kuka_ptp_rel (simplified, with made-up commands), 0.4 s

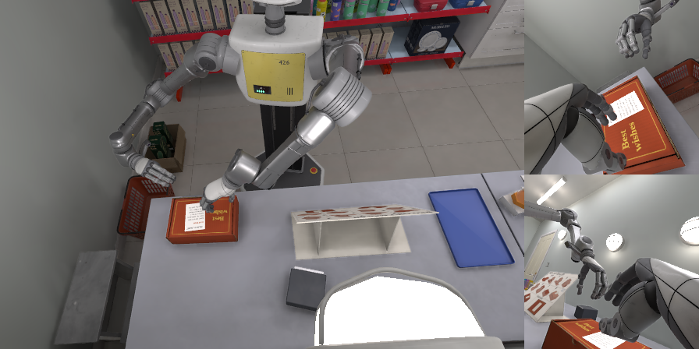R joints -8 51 14 103 143 -64 -60, 473 -352 968, 19 85 -49, 47 36 80, 29, tips 15 28 134, 25 73 136, 6 73 135, -11 74 131. L joints 116 25 -130 104 7 -5 116, 545 -136 978, 0 0 -100, -39 92 0, 55, tips 13 -15 134, 25 -86 135, 6 -86 135, -11 -87 131. Torso joints 742. Base. Camera 952 155 1886, -50 -15 -85, -17 98 -7

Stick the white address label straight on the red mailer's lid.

R: PTP_REL {A1 -0.76, A2 -0.98, A3 3.79, A4 0.65, A5 -1.16, A6 -2.26, A7 2.90}
R: GRIP(38.9)
R: SET_thumb({thumb_x -0.2, thumb_y -1.2, thumb_z 0.0})
R: SET_index({index_x 0.0, index_y 1.6, index_z 0.0})
R: SET_middle({middle_x 0.0, middle_y 1.3, middle_z 0.0})
R: SET_ring({ring_x 0.5, ring_y 1.6, ring_z 0.0})
L: PTP_REL {A1 -0.12, A2 0.03, A3 0.01, A4 -0.06, A5 -0.05, A6 0.02, A7 -0.05}
